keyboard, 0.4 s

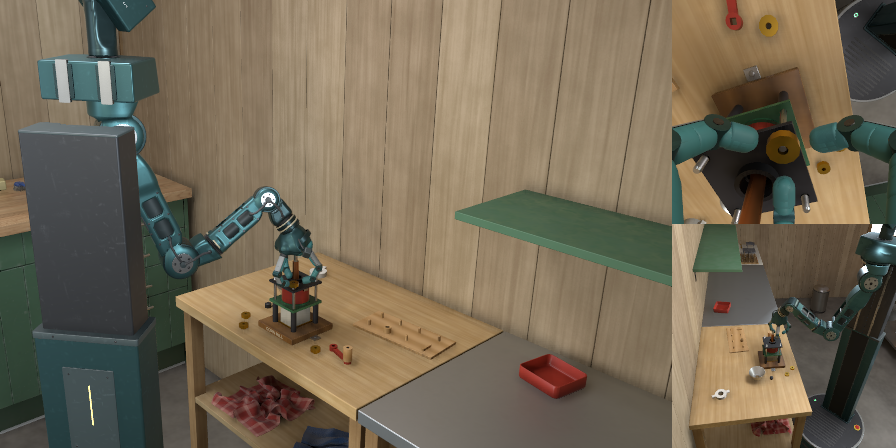R -96 754 1694, 0 100 0, -100 0 8, 45, tips 0 -31 137, 26 15 136, -27 16 136. Base. Camera 1766, 1 33 95, 100 -2 0

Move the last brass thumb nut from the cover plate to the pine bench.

> f8
